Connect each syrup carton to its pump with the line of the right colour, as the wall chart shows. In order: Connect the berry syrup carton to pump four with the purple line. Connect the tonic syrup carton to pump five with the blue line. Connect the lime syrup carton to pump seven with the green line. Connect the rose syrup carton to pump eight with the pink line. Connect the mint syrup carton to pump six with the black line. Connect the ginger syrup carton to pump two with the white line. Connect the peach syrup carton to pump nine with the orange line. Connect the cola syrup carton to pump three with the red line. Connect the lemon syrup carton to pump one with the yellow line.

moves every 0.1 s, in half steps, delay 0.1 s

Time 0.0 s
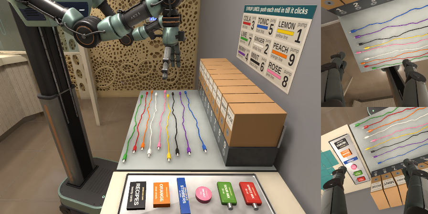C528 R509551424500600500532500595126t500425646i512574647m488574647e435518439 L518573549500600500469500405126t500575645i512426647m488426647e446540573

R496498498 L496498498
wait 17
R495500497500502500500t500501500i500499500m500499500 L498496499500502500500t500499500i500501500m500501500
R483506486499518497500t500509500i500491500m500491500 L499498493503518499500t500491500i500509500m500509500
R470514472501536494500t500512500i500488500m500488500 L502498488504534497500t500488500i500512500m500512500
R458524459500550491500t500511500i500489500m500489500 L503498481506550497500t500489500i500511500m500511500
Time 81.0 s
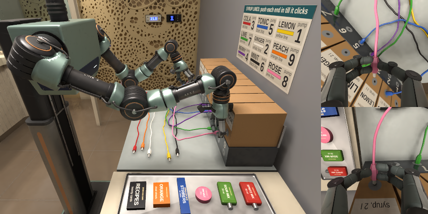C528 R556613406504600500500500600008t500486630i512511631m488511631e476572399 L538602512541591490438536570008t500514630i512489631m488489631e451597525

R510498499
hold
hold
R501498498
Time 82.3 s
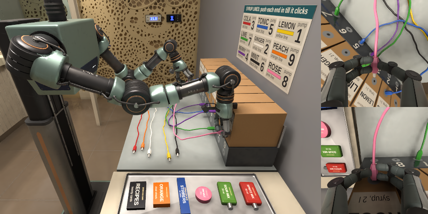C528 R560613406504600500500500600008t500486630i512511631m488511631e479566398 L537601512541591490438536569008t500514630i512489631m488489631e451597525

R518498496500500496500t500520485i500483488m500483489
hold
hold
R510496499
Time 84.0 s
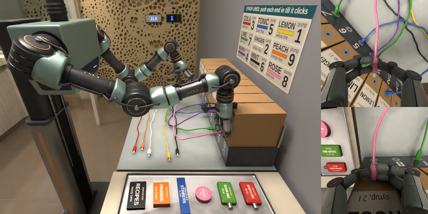C528 R559613406506600500500500600010t500485630i512511632m488512631e478569398 L538602512541591490438536570008t500514630i512489631m488489631e451597525

R498494499t500493500i500509500m500508500
R492486498501500498500t500495500
R485476499504500497500i500505499
R473472499511502492500
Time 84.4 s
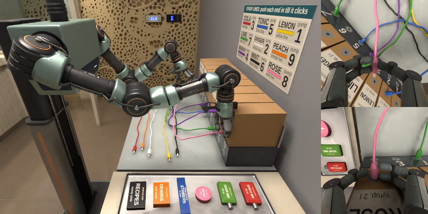C528 R559611406507600501500499600024t500479630i512520631m488520631e477570398 L538602512541591490438536570008t500514630i512489631m488489631e451597525

R461474497518502487500
R448480488526506482500 Li500518486m500515492
R441486471530516478500
R440492452527532478500
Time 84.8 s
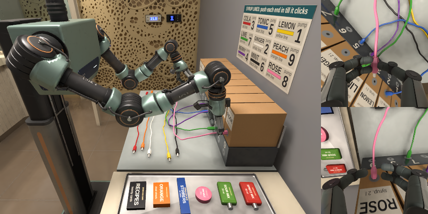C528 R552607406516598512502487599025t500478630i512520631m488521631e470581396 L538602512541591490438536569008t500514630i512489631m488489631e451597525

R446496432518548487500
R452498420511558492500
R455498410506564497500
R458498409505566498500
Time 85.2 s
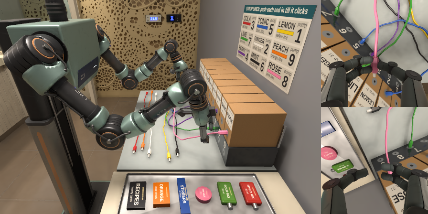C528 R541606392533593518531472591025t500478630i512520631m488521631e455595384 L538602512541591490438536570008t500514630i512489631m488489631e451597525

R458498409505566498500
R461500416505560498500
R467498430504552500500
R476498451503538499500
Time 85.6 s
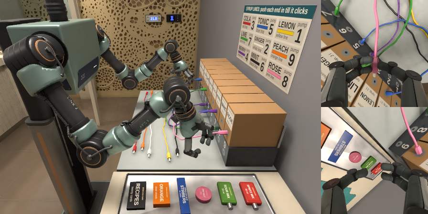C528 R533605373540592504568468566025t500478630i512520631m488521631e445599369 L538602512541591490438536570008t500514630i512489631m488489631e451597525

R488500475
R497498494500504500500
hold
hold
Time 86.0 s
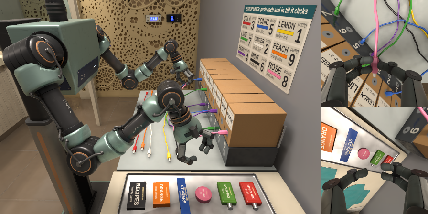C528 R530605367540592498578467553025t500478630i512520631m488521631e442599364 L538602512541591490438536570008t500514630i512489631m488489631e451597525

B500497500
B500487500
B500472500
B500457500
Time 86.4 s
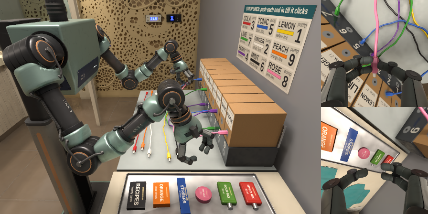C528 R530605365540592498578467553025t500478630i512520631m488521631e442599358 L538602510541591489438536569008t500514630i512489631m488489631e451597520

B501447500
B501443500
B500442500
B500449500
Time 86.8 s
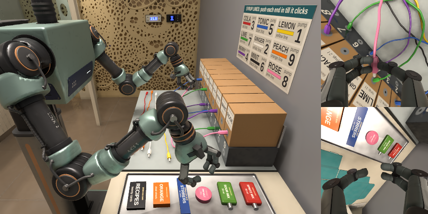C528 R529606340540592499578467553025t500478630i512520631m488521631e441599335 L537601485541591490438536570008t500514630i512489631m488489631e451597496

B500458500
B500472500
B500488500
hold
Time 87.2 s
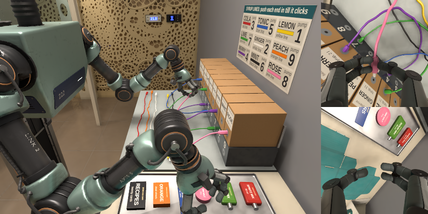C528 R528606324540592499578467553025t500478630i512520631m488521631e441599322 L537601469541591490438535570008t500514630i512489631m488489631e450597484

hold
B500499500
L501496478500510500500
L507498445503528499500
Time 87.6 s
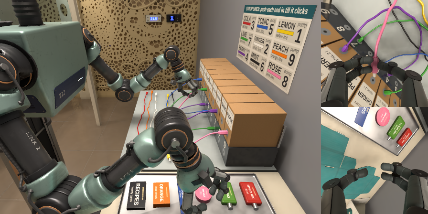C528 R529605326540592498578467553025t500478630i512520631m488521631e441599322 L537602470540591489438536570008t500514630i512489631m488489631e451597482

L512502418504546497500
L518506399502560496500
L520508391501566498500
L521510384503568499500
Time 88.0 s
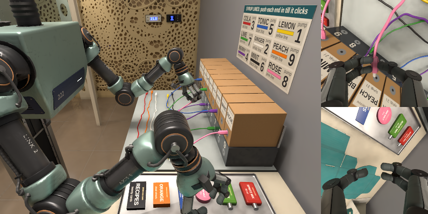C528 R529606324540592498578467553025t500478630i512520631m488521631e441599321 L539603454537591479462535586008t500514630i512489631m488489631e454597470

L522522396504562502500
L519544417504548505500
L517570448508532511500
L517594477509516516500
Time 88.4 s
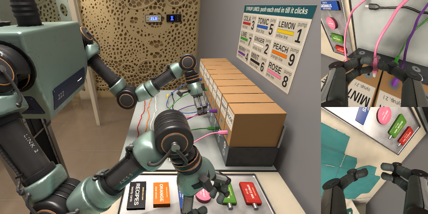C528 R529606324540592498578467553025t500478630i512520631m488521631e441599321 L544609432523592468502533594008t500514630i512489631m488489631e461592454

L517604493514506517500
L517598498520502513500
L515580497526500507500
L515558497528500504500
